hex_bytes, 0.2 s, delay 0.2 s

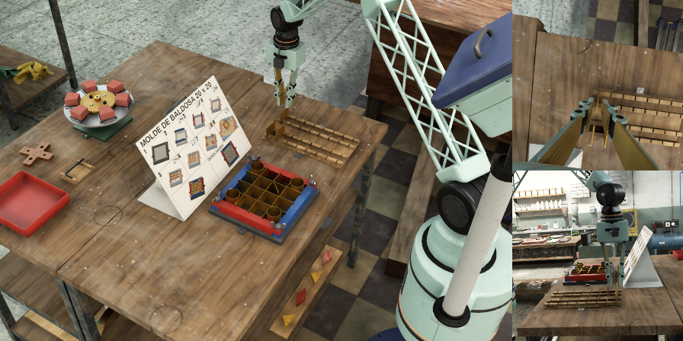R 101 1300 1789, 1 100 -1, 86 -1 -51, 20. Base. Camera 1403, 0 68 73, 100 0 0

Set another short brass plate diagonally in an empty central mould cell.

8018028E6822804802E2E800800800
